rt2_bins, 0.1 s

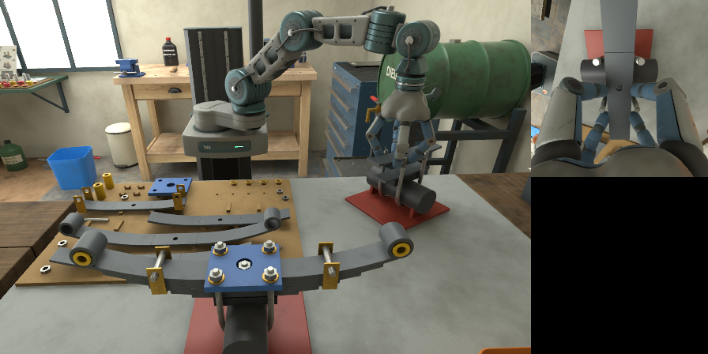R 498 497 159, 0 0 -100, 95 -31 0, 54, tips 0 -37 156, 36 0 156, 0 36 157, -36 0 156. Base. Camera 1218 165 487, -89 2 -46, 3 100 -2

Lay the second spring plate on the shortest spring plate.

0 128 128 123 128 129 129 193 128 128 128 128 128 128 128 128 128 128 128 128 128 128 128
